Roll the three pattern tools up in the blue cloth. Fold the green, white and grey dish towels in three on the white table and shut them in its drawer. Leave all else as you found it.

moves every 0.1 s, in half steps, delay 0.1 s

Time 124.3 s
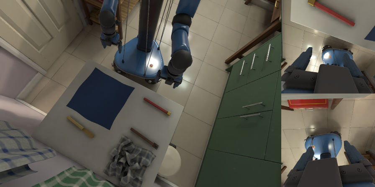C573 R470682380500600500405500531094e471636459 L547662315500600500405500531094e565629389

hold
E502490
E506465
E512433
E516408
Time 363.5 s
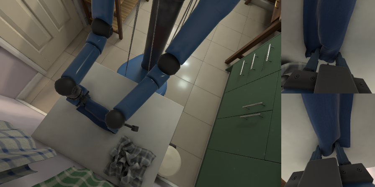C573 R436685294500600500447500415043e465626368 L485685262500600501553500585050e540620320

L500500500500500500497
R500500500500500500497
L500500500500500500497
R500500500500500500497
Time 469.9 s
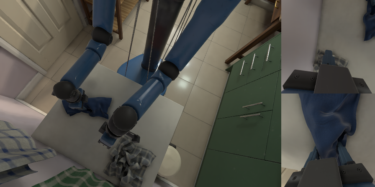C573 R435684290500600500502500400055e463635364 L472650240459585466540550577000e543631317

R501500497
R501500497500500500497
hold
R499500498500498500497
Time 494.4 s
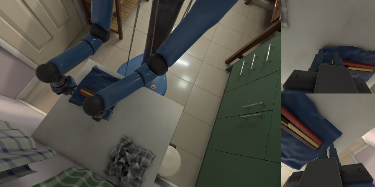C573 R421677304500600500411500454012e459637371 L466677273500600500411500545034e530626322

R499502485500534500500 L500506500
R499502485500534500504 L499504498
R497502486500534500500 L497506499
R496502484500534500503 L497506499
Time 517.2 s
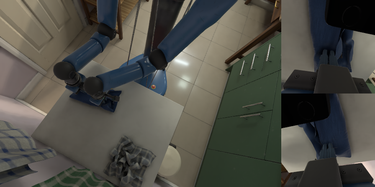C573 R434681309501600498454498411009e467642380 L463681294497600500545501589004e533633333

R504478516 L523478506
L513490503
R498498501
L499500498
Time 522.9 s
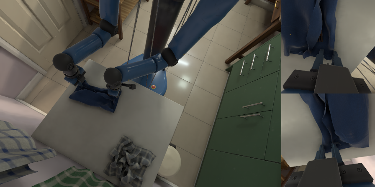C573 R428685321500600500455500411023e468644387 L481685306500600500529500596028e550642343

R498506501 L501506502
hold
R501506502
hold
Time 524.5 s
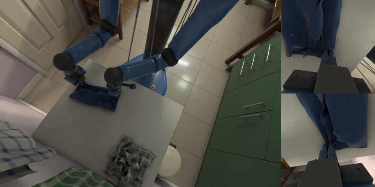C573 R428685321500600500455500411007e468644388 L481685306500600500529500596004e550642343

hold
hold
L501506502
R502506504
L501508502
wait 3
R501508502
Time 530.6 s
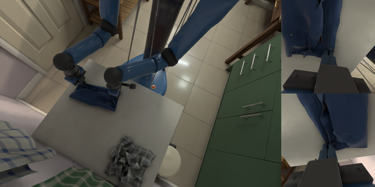C573 R429685321500600500455500411007e469644388 L481685306500600500529500596004e550642343

hold
R501500502 L501500502
R501498502500500500495 L503498501
R500494500 L502494499500500500495
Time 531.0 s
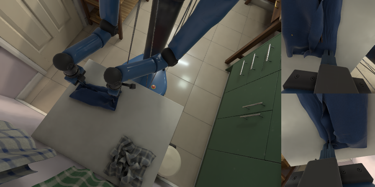C573 R429685321500600500455500411003e469644388 L481685307500600500529500596003e550642344

R500488500 L500488500
R500484500 L500484500
R500484500 L500484500
R500490500 L500490500
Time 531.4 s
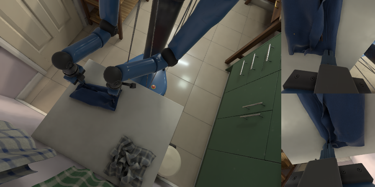C573 R429683321500600500455500411002e468644387 L481683307500600500529500596003e550642343

hold
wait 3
R503500505 L501498502498502501500
R506498512496500502500 L501498502498504501500
R512498519495500503500 L502500504496506502500
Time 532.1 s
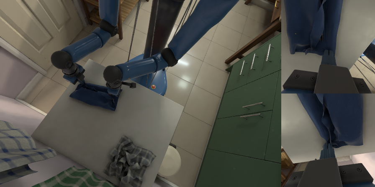C573 R429681321500600500455500411002e468644388 L481681306500600500529500596001e550642343

R513500522493498504500 L504500504495508503500
R514498524493498504500 L504498504495510503500
R513496522493500504500 L501496502493510504500
R509490513491500505500 L499490498491510505500
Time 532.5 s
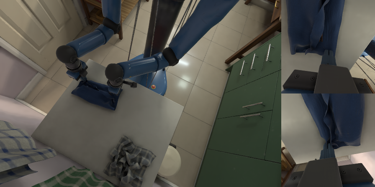C573 R431681326498600495455495411002e472646394 L482681307498600497535504593001e551643345

R504482503488500506500 L499484494490510503500
R496474493488500506500 L495478491488508504500
R495474489489500505500 L495478489489508505500
R495478489491500505500 L495482489491506505500
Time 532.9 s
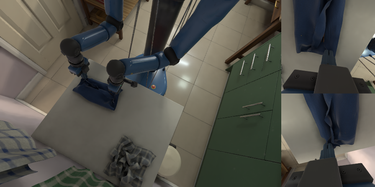C573 R432677327494599487456485412002e475646399 L481678306495599489542512590001e553643346

R496484493493500504500 L496486493495504503500
L498490496
R499498498498500501500
hold
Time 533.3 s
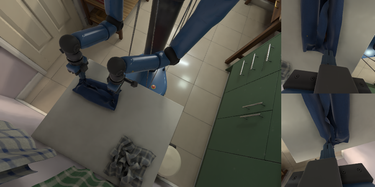C573 R432674326491598482456480412002e475646399 L481675304492599485544517588001e553643346

hold
R499494498498500501500 L498496496498500501500
R498488496496500502500 L497490495496500502500
R496484493495502503500 L496482493494500501500
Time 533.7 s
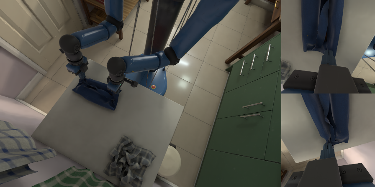C573 R431674325491598481456479412002e475646399 L480675304492599485544517588001e553643346

R495480491495502503500 L495476491492500502500
R495476489495500503500 L493474490493500504500
R495476489495500503500 L494476488495500503500
R495478489493500504500 L494476488495500503500
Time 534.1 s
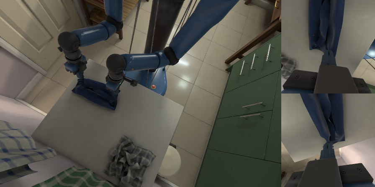C573 R431670324489597478456475414002e475646398 L479670302490598480544522587001e552643346

R495478489493500504500 L495476489493500504500
R496482493495500503500 L495480491495500503500
R497488495 L497486495496500502500
R498494496498500501500
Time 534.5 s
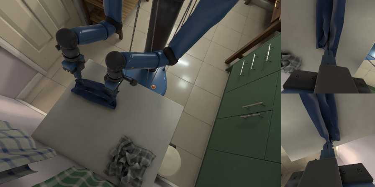C573 R429665321486595473457470415002e474646397 L478665300488596476544527586001e550642345

L500498500
hold
L500500500
L500500500
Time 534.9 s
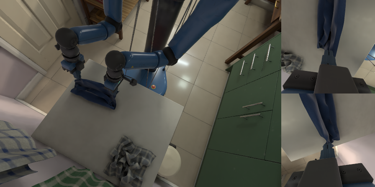C573 R429664321486595472457469415002e474646397 L478664299488596475543528586001e550642345

R499498498 L499498498
R497494495 L496496493
R495492489 L493494486
R491490482 L489492479
R489492479 L489492474502500499500
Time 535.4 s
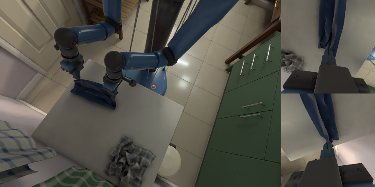C573 R428663319486595472457469415002e473646395 L477663298488596475544528586001e549642344

R488496477504500498500 L489498474504500498500
R488502477507500496500 L487504475505500497500
R487506478507500496500 L487506475507500496500
R487508478507500496500 L487508475507500496500
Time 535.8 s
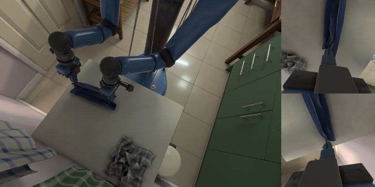C573 R426662315487596474456471415002e469645389 L475663293489597477544526586001e544639340

R488510477507500496500 L489510474507500496500
R489512479507500496500 L490512476508500498500
R490514480507500496500 L489514479508500498500
R491518482507500496500 L490518480507500496500
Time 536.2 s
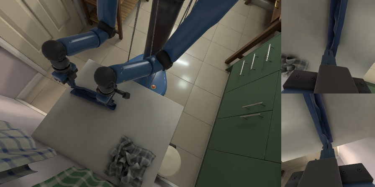C573 R423665309490598481456479413002e465642382 L471665286492598484545518588001e540636335

R489520483507500496500 L491520482507500496500
R489522483507500496500 L492522484507500496500
R492522484509500495500 L493522481505500497500
R493522486509500495500 L494524483507500496500
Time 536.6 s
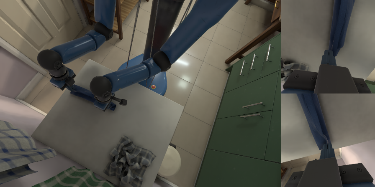C573 R421669306493599486455484412002e462640377 L470669283494599489545512588001e536633331

R495526489507500496500 L494524488507500496500
R495528491507500496500 L495526489507500496500
R496528493507500496500 L496528493507500496500
R497524495507500496500 L498526496507500496500
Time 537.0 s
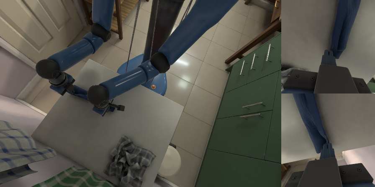C573 R419675303496600493455492411002e460638373 L468675279497600495545506589001e534631327

R499520498507500496500 L500520496505500497500
R499514498 L500514496504500498500
hold
R498502501
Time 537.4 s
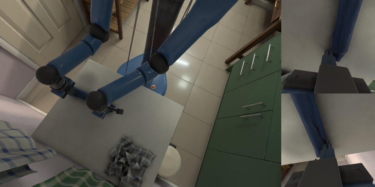C573 R419680302499600498455498411002e459637371 L467680278500600500545500589001e532629325

hold
hold
hold
R497500495502500499500 L498504496
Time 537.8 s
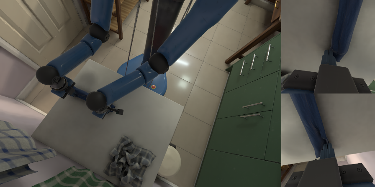C573 R419680302499600498455498411002e459637371 L467680278499600500545500589001e532629325

R495502489504500498500 L498506492499500498500
R493504486 L496506488
R491504487502500499500 L495506489
R493506490 L497508490
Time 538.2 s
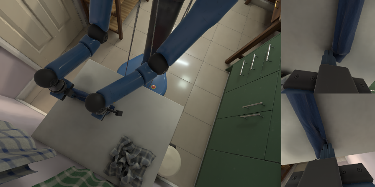C573 R418681299500600500455500411002e458636368 L466681276500600500545500589001e531627324

R494508492 L497510490
R494510492 L498512492
R494510492 L498514492
hold
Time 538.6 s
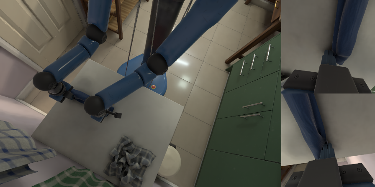C573 R416683297501600500455500411002e456634366 L466682274500600500545500589001e529626322

L502506499
R501502502
hold
hold
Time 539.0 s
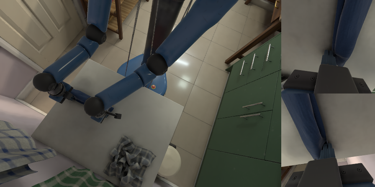C573 R416683297500600500455500411002e456634366 L465683273500600500545500589001e529625322

hold
R499500498503500501510 L499500498499500498510
R498500496 L498500496
R498500496 L500500496500500500500
